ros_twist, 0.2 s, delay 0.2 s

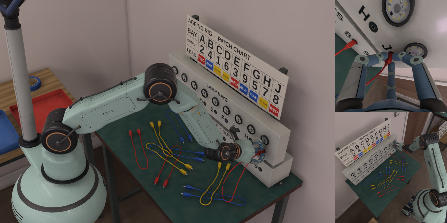R 652 -295 935, 88 -2 -47, 22 -87 44, 15, tips 0 -17 145, 10 5 144, -15 9 146. Base. Camera -317 -1074 2090, 44 64 -63, 82 -57 0

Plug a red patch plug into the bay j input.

twist: {linear: {x: 0.000, y: 0.000, z: 0.000}, angular: {x: 0.00, y: 0.00, z: 0.00}}
gripper: {position: 0.023}
thumb: {thumb_x: 0.000, thumb_y: 0.000, thumb_z: 0.000}
index: {index_x: 0.012, index_y: 0.004, index_z: 0.005}
middle: {middle_x: 0.000, middle_y: 0.000, middle_z: 0.000}
cmd_vel: {linear: {x: 0.000, y: 0.000}, angular: {z: 0.00}}
